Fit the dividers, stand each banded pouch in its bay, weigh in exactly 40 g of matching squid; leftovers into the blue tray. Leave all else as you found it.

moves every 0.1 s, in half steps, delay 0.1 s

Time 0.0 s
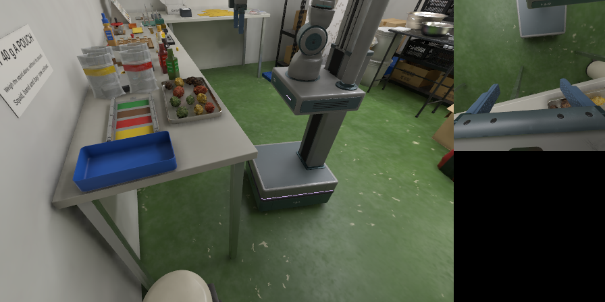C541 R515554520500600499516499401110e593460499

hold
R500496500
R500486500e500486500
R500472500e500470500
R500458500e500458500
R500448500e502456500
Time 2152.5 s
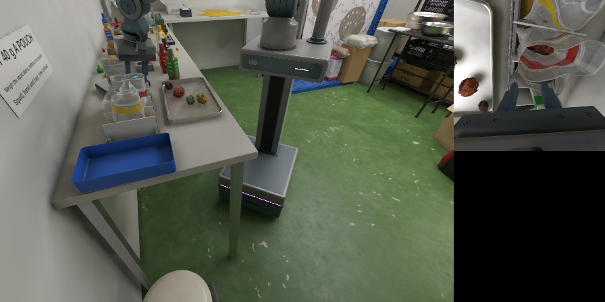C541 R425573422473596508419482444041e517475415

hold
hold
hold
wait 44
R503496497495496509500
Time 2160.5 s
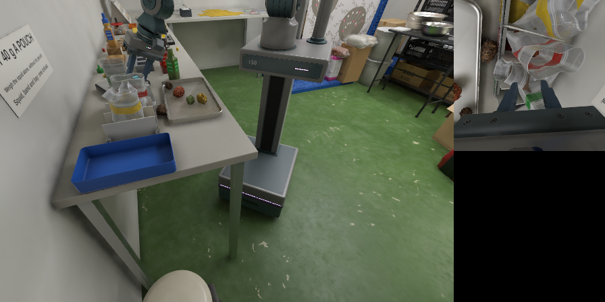C541 R426569420451587494432458440041e519458427

R509500505491508510500
R513500510490510511500
R514498511490510511500e435450620
R514492507489516516500e440464611
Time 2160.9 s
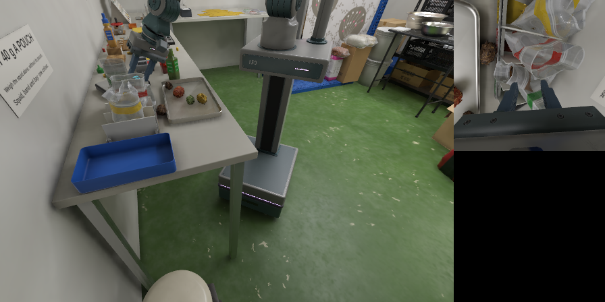C541 R428569421447584492432451445041e515453436

R514488503487522521500
R519494498485528522500
R521500497486530523500
R519504503486530523500
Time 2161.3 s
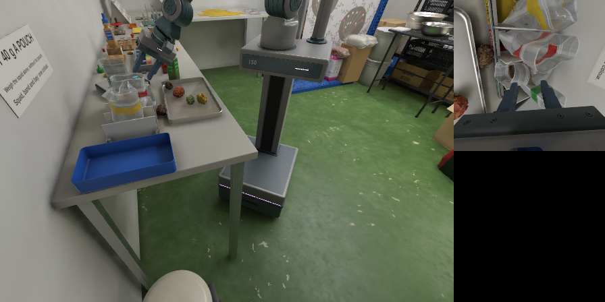C541 R431568422435576494432439460041e506448451

R520508502487526525500
R518512501485524526500
R518514501484524529500
R512518502484524529500
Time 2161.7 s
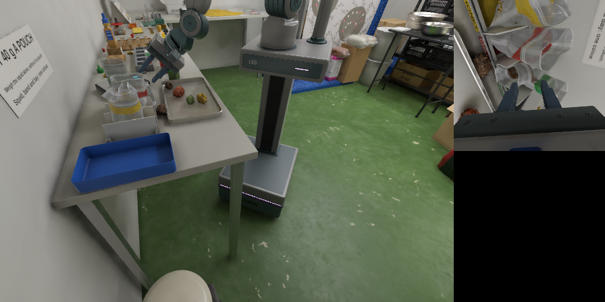C541 R434569423424565500437426477041e504452447

R510520498484520529500
R504516498487514521500
hold
hold
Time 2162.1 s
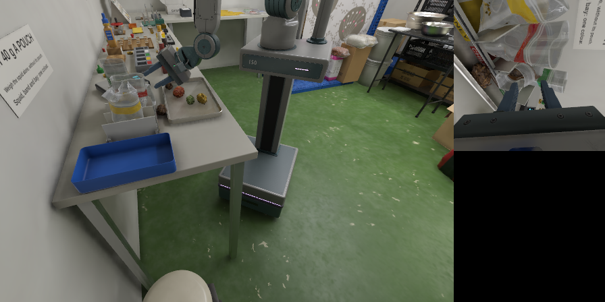C541 R437572422413549506451413494041e501460439

hold
hold
hold
hold
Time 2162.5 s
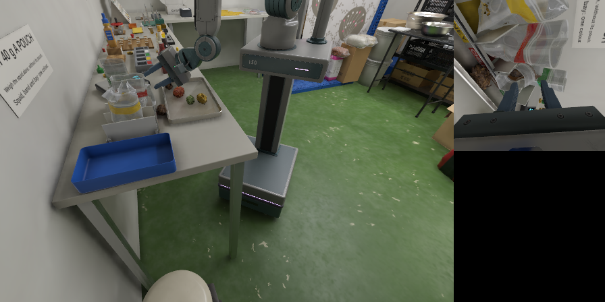C541 R437572422412547507453412496041e501460439

R499500503
hold
hold
hold
